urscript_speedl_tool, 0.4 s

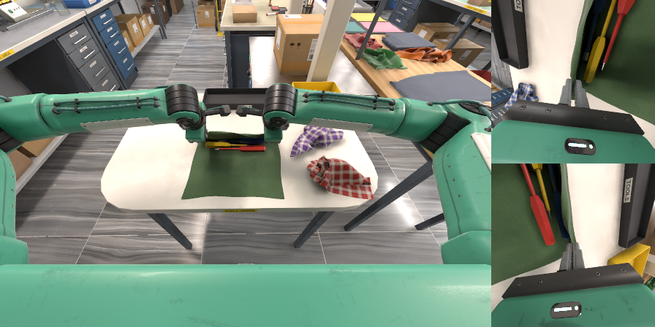R 78 426 459, 0 88 48, -1 -48 88, 2. L -143 426 462, 0 87 49, 0 49 -87, 8. Base. Head 0 52. Camera 483, 0 79 61, 100 0 0

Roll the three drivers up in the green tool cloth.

speedl(in_tool([-0.001, -0.048, -0.020, -0.39, 0.00, 0.00]), a=5) # right
rq_move(255) # right
speedl(in_tool([-0.002, 0.045, -0.020, 0.40, 0.00, 0.00]), a=5) # left
rq_move(239) # left
set_base([0.000, 0.000, 0.000])
set_head([0.00, 0.00])
